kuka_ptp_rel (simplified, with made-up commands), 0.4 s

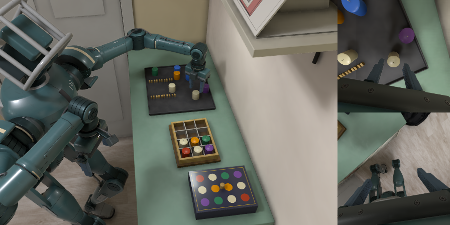R joints 126 45 -91 121 -56 98 -102, 319 -150 1093, 0 0 -100, 0 -100 0, 110. L joints 79 67 -77 76 85 -92 80, 487 485 892, 0 0 -100, 95 -30 0, 46. Torso joints 341. Base. Camera 712 -618 1865, -22 66 -71, 95 30 -1

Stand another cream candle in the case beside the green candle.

L: PTP_REL {A1 -0.02, A2 -0.01, A3 -0.02, A4 0.13, A5 0.01, A6 0.02, A7 0.15}
